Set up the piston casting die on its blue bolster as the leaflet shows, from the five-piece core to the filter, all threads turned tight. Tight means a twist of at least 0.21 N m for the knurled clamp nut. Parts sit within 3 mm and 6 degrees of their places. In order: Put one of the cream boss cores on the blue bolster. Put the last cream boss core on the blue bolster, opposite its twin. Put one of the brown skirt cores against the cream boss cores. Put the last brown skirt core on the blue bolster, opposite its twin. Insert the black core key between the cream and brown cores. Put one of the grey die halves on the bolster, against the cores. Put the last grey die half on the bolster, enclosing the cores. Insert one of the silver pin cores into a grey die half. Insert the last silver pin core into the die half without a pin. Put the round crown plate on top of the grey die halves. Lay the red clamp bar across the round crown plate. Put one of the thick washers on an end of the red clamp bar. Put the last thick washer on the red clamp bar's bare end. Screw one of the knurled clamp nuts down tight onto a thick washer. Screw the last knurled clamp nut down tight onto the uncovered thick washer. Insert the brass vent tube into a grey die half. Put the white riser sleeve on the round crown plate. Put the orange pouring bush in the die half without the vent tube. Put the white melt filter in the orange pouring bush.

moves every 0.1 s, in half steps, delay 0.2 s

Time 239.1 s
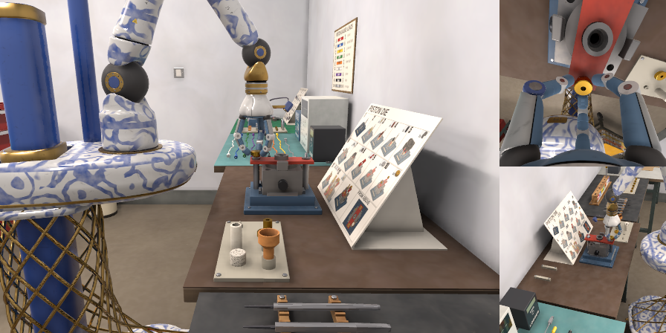C514 R504546487499600499493499400033t500476646i521512647m479512646e454422474

R497500500502380501500
R498500499500380503500e503504476
R500500497500380500500
R498498499500382500500m500501500
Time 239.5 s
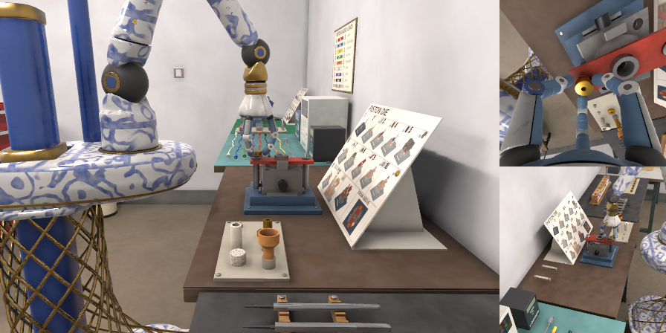C514 R504546487499600499573500431033t500476646i521512647m479512647e455423470

R498500499500382500500
R500500500500380503500e508506470
R501500498500380503500
R500500497500382500500
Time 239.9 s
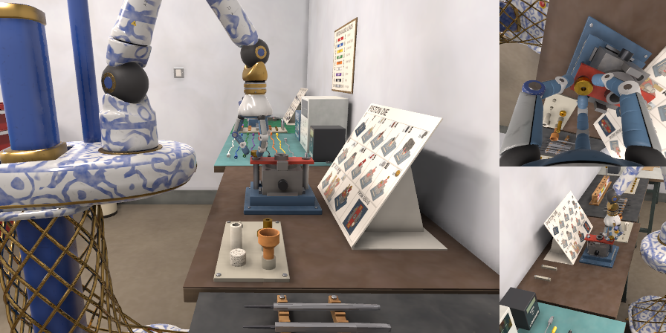C514 R504546486499600499599501512033t500476646i521512647m479512647e455423465

R498500499500380500500e506510466
R500500500500380500500
R501500498499382502500
R500500500499382502500
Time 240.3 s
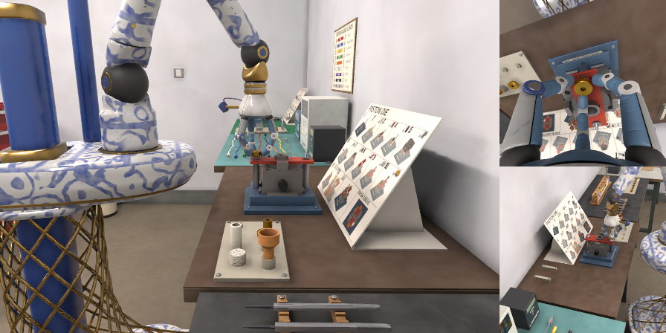C514 R504546486500600498555501584033t500476646i521512647m479513647e456425458

R500500500502380501500e511522448
R501500498502380501500
R501500498500382500500
R502500501500382500500e516534445
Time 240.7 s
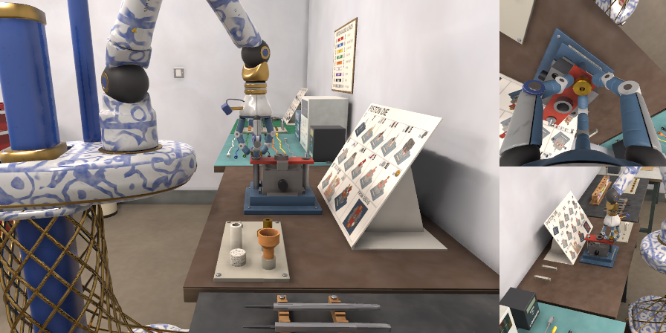C514 R504546486500600499471501596033t500476646i521512647m479513647e458430448

R502500501499382502500
R501500498500384500500
R502500501500400500500
R499500502500422500500
